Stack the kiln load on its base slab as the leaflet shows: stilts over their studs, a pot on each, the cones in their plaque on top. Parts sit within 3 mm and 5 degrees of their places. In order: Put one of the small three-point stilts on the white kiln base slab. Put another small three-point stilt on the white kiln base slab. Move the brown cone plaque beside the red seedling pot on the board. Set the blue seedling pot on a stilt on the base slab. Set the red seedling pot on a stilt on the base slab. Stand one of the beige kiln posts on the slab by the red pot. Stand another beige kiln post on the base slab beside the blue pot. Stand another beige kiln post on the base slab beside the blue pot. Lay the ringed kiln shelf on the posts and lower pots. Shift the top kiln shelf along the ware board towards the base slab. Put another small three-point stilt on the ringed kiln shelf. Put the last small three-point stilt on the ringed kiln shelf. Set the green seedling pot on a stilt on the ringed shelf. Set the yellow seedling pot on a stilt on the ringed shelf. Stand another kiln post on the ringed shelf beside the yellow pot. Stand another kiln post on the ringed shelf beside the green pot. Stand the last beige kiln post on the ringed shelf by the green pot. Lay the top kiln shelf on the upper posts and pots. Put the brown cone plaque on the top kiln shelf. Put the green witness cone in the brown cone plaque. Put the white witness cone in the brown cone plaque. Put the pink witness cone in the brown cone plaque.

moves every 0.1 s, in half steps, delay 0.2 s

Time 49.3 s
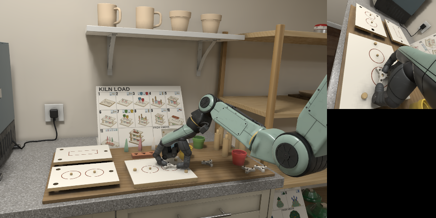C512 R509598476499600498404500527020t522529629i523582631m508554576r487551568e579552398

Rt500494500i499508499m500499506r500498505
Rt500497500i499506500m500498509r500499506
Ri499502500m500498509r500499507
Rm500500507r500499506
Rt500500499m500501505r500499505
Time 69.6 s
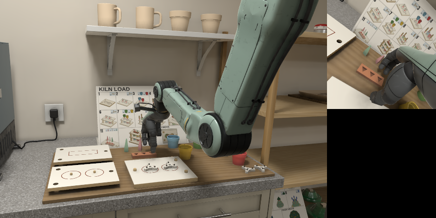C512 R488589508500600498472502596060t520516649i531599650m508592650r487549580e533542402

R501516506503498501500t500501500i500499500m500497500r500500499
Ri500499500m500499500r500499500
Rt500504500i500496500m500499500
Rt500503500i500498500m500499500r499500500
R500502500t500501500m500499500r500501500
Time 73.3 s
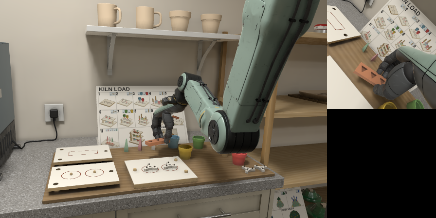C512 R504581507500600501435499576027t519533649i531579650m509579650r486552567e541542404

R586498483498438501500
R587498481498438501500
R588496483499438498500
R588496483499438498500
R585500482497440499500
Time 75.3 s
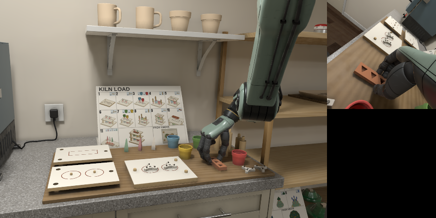C512 R550597497500600500404500471027t519533649i531579650m508579650r486552567e561528428

hold
Rt501510497i500495499m499495498
Rt500503499i500498499m500498499
Rt500499500i500501500m500501500
hold
Rt500499500i500501500m500501500
Ri500501500m500501500
Rt500497500i500503500m500503500
Rt500492500i500507500m500506500r500498503
Rt500488500i500510500m500509500r500497507
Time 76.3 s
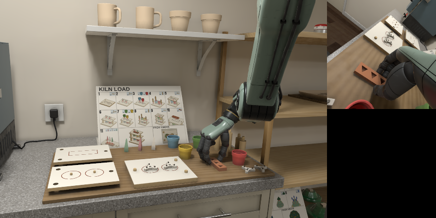C512 R550597497500600500404500471032t519531649i531582650m508582650r486552567e561528428

Rt501487500r500497508
Rt501491500i500503500r500498508
hold
Rt500501500r500500503
Rt499504500r500500502
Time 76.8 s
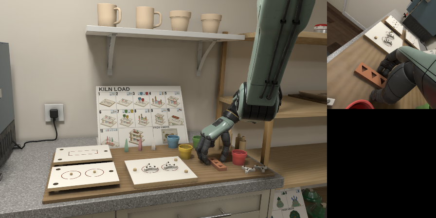C512 R550597497500600500404500471055t520516649i531591650m508590650r486548578e561528428

Rt499505500m500501500
hold
hold
R498482501m499501500
R496460504500502500500t500498500i500502500m499503500
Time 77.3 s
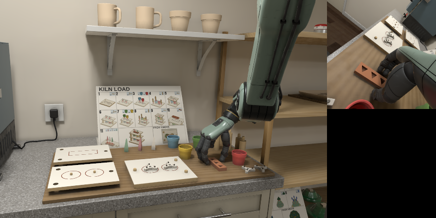C512 R550597497500600500404500471051t519521649i531591650m508591650r486548580e561528428

R486442516500512500500t500495500i500506500m500506500
R473434527498522501500t500492500i500508500m500507500
R460446545498532501500
R448466560500540500500
R439482569500548500500
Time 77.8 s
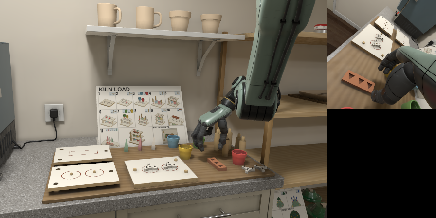C512 R544583504500600500401500487065t519514649i531598650m508598650r486548580e559527428

R436492573501552502500
R434496574501552502500
R434496574503554501500
R433496576504554500500
R434498574502552499500
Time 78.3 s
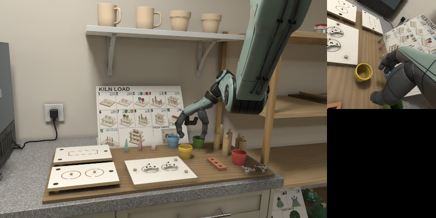C512 R527580524500600499406500535066t519513649i531599650m508599650r486548580e552524433

R443500565503546501500
R455502552504538500500
R472512532504524500500
R484520517504512500500
R494516505502506499500
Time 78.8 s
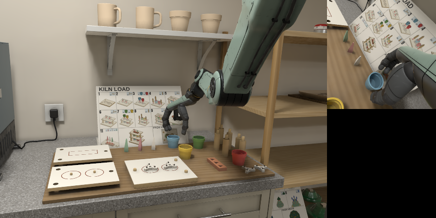C512 R513581539500600499426501567066t519513649i531599650m508599650r486548580e544520437

R499506503
hold
hold
R501516497501500502500
R502530499
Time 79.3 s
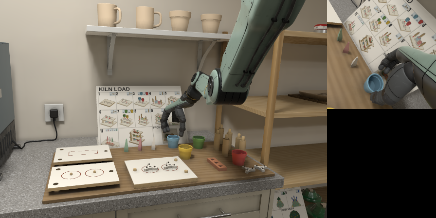C512 R512583541500600500428500569066t519513649i531599650m508599650r486548580e543520438

R500530500
R500522500
hold
R500502500
R500500500
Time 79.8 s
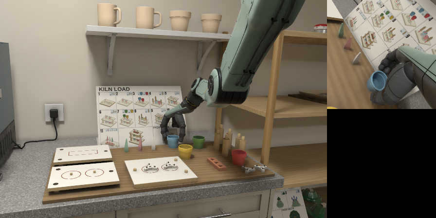C512 R512590540499600500428500569066t519513649i531599650m508599650r486548580e543519438

Rt500504500i500498500m500498500
Rt500507500i500495500m500495500
Ri500495500
Rt500505500i500495500m500495500
Rt500504500i500495500m500495500
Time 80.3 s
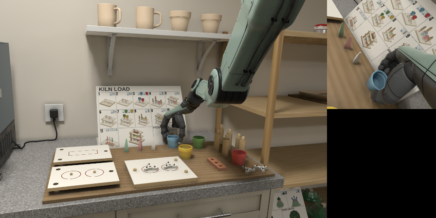C512 R512590540499600500428500569057t519519649i531595650m508595650r486548580e543519438

Ri500495500m501495500
Rt500499500i500495500m501495500
Rt500501500i499500500m500499500
Rt501507499i500499500m500499499r500500498
Rt501513499i500498500m500497499r500500496
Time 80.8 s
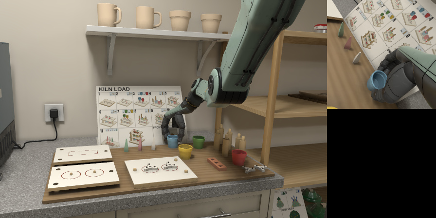C512 R512590540499600500428500569051t519519649i531590650m508589650r486548580e543519438

Rt501513498i500496499
Rt501512498i499493499m500493498r500500496
Rr500500497
Rr500500497
Rm499493499r500501497
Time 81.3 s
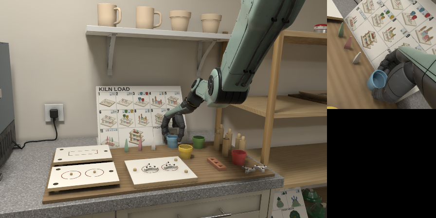C512 R512590540499600500428500569048t520523649i531590650m508590649r486548574e543519438

R499496498
R501482497r500501497
R499464494
R499444480500496500500r500501497
R497436463500494500500
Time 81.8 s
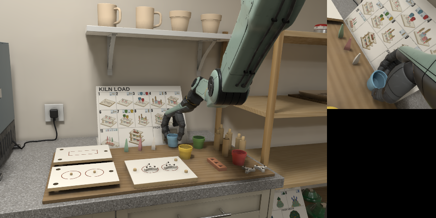C512 R512586540500600500428500569048t520522649i530590650m508589650r486549570e543521437

R495448442500492500500
R492468423498488501500t500512498r500502499
R493488411498488501500
R493500407497486499500
R492506405496486500500
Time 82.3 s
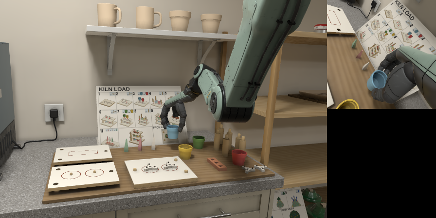C512 R511574523499600501422499563048t520522649i530590650m508589650r486552567e544532423

R491506403496486502500
R491508402498484501500
R491508402497484499500
R491506403496486500500
R491506408496486502500
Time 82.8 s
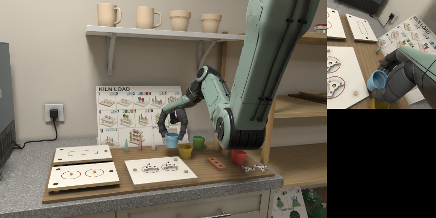C512 R509576496499600501414499552048t519522649i530590650m508589650r486552567e545543402

R493508420498488501500
R493510434498490501500
R496518457
R498524479497496499500
R498516492
